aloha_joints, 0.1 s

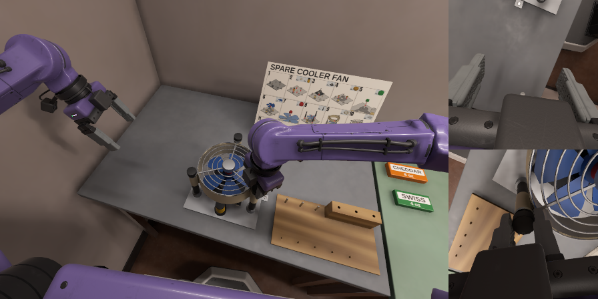R joints 106 31 74 121 -56 -91 -10, 373 -46 168, 0 0 -100, 83 56 1, 27. L joints 127 82 64 110 -29 -106 -28, 440 330 273, 1 -38 -93, -100 -2 0, 94. Torso joints 774. Base. Head 8 54. Camera 122 11 680, 58 8 -81, 13 -99 0
[2.209, 1.439, 1.113, 1.914, -0.512, -1.847, -0.489, 1.00, 1.845, 0.544, 1.285, 2.110, -0.973, -1.582, -0.183, 0.29, 0.774, 0.000, 0.000, 0.000, 0.134, 0.942]

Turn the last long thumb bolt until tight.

[2.209, 1.437, 1.113, 1.913, -0.512, -1.847, -0.489, 1.00, 1.944, 0.515, 1.194, 2.105, -0.943, -1.483, 0.377, 0.23, 0.773, 0.000, 0.000, 0.000, 0.134, 0.942]
